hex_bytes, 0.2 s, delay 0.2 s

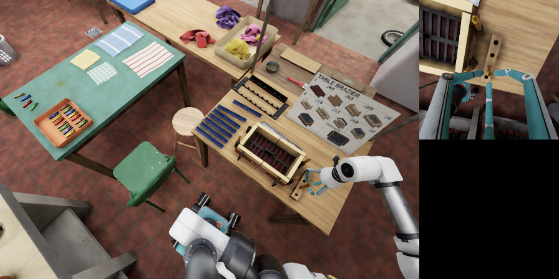R 473 840 143, 1 100 0, 58 0 -81, 30, tips 0 -21 200, 18 11 199, -18 11 199. Base. Camera 973, -1 91 41, 100 1 0

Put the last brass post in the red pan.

800804878800800800D52800800800800800800800800800800800800
